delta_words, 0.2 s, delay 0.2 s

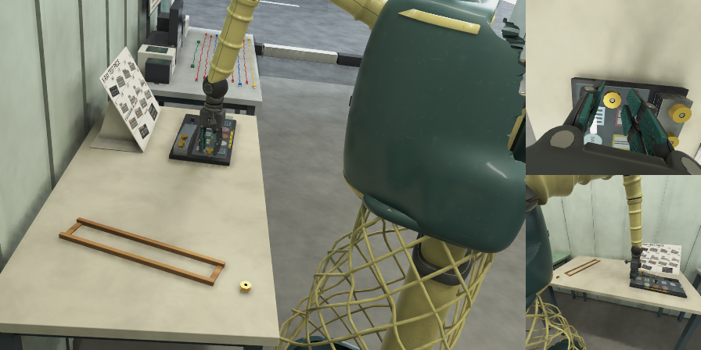R -89 775 1569, 0 100 0, -98 0 21, 39. Base. Camera 835, 6 48 87, 99 -13 0

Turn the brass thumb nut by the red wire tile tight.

R right 2 down 2 near 1 cw 2 close 24 B500500500
